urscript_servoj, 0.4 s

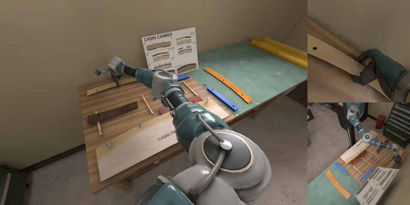R joints 69 32 -68 45 49 -52 37, 766 -312 14, 2 1 -100, 95 -31 1, 47, tips 15 14 124, 23 75 125, 6 75 125, -10 40 63, -21 39 57. Torso joints 712. Base. Head -43 50. Camera 111 -57 569, 47 -44 -77, -69 -73 0
servoj([1.1986, 0.5610, -1.1939, 0.7829, 0.8557, -0.8989, 0.6504])
rq_move(131)
set_thumb([0.015, 0.014, 0.124])
set_index([0.023, 0.075, 0.125])
set_middle([0.006, 0.075, 0.125])
set_ring([-0.010, 0.040, 0.063])
set_little([-0.021, 0.039, 0.057])
set_torso([0.712])
set_base([0.000, 0.000, 0.0000])
set_head([-0.7562, 0.8675])

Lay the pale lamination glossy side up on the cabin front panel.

servoj([1.2074, 0.5719, -1.1909, 0.8074, 0.8523, -0.9177, 0.6575])
rq_move(172)
set_thumb([0.017, 0.038, 0.120])
set_index([0.022, 0.063, 0.123])
set_middle([0.006, 0.064, 0.122])
set_ring([-0.010, 0.040, 0.058])
set_little([-0.021, 0.040, 0.053])
